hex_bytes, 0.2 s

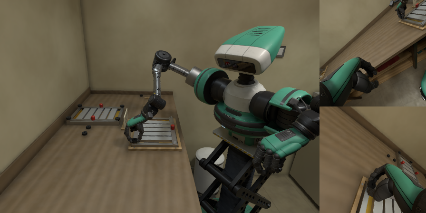R -108 525 854, 0 100 -1, -99 0 11, 19, tips 15 30 124, 24 62 125, 6 65 126, -10 43 56, -22 42 51. L 317 378 474, 1 100 0, 100 -1 5, 16, tips 15 -31 125, 23 -61 126, 7 -62 126, -10 -40 66, -21 -39 59. Base. Camera 573, 1 38 93, 100 -3 0

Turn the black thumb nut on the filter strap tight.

7F48078047F0805D9BF52800800800800800800800800800800800800800800800800800800800800800D63800800800800800800800800800800800800800800800800800800
